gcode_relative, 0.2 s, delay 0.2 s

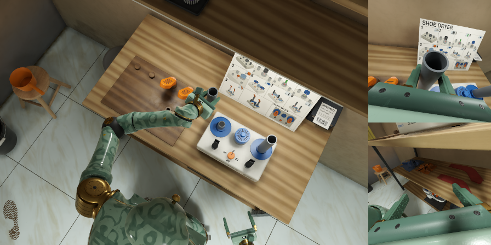R 287 -258 702, 68 63 -37, 70 -71 5, 110. L 629 100 1068, 83 -19 -53, -21 -98 1, 40. Base. Camera 144 -47 2266, 26 15 -95, 51 -86 0

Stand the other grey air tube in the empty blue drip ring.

T2 G91 G1 X-9.4 Y-27.5 Z-9.0 A0.0 B0.2 C-1.3 S30.3
